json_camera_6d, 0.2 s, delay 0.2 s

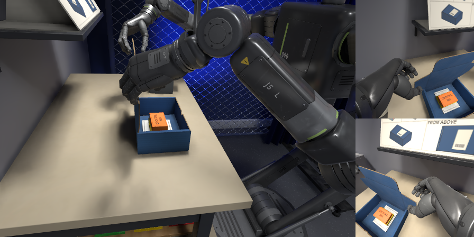R -146 -243 779, 12 99 -10, -94 8 -34, 32, tips 15 23 124, 21 70 125, 4 70 126, -12 71 121, -27 74 109. L -70 -71 498, -19 38 91, 98 -3 22, 33, tips 15 -23 124, 21 -71 125, 4 -71 125, -13 -71 121, -28 -73 109. Base. Camera 1234, 8 -86 -50
{"right": {"position": [-0.146, -0.243, 0.779], "rotation": [0.331, -0.136, -0.934, -0.936, 0.079, -0.343], "gripper": 0.032, "thumb": [0.015, 0.023, 0.124], "index": [0.021, 0.070, 0.125], "middle": [0.004, 0.070, 0.126], "ring": [-0.012, 0.071, 0.121], "little": [-0.027, 0.074, 0.109]}, "left": {"position": [-0.070, -0.071, 0.498], "rotation": [-0.108, -0.927, 0.361, 0.976, -0.029, 0.216], "gripper": 0.033, "thumb": [0.015, -0.023, 0.124], "index": [0.021, -0.071, 0.125], "middle": [0.004, -0.071, 0.125], "ring": [-0.013, -0.071, 0.121], "little": [-0.028, -0.073, 0.109]}, "base": [0.000, 0.000, 0.000]}

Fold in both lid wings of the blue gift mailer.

{"right": {"position": [-0.159, -0.245, 0.779], "rotation": [0.240, -0.170, -0.956, -0.966, 0.059, -0.253], "gripper": 0.033, "thumb": [0.015, 0.023, 0.124], "index": [0.021, 0.070, 0.126], "middle": [0.004, 0.071, 0.126], "ring": [-0.012, 0.071, 0.121], "little": [-0.027, 0.073, 0.109]}, "left": {"position": [-0.085, -0.072, 0.498], "rotation": [-0.166, -0.936, 0.309, 0.961, -0.083, 0.263], "gripper": 0.033, "thumb": [0.015, -0.023, 0.124], "index": [0.021, -0.071, 0.125], "middle": [0.004, -0.071, 0.125], "ring": [-0.013, -0.071, 0.121], "little": [-0.028, -0.074, 0.109]}, "base": [0.000, 0.000, 0.000]}
